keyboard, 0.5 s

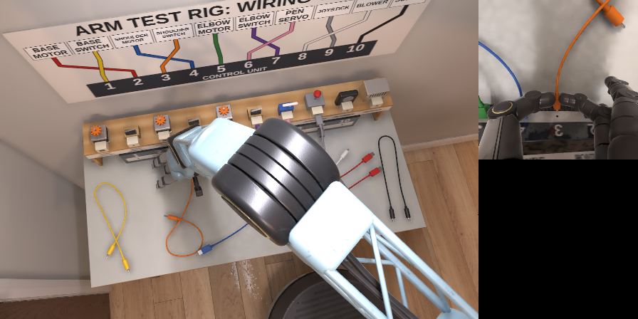R -144 1121 321, -13 99 9, -96 -10 -25, 4, tips 0 -17 158, 30 94 177, 0 11 161, -30 94 177. Base. Camera 1157, 0 96 30, 100 0 0

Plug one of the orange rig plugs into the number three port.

> f3 w4 x4 thumb 0 -6 4 middle 0 8 6 ring 0 -1 1
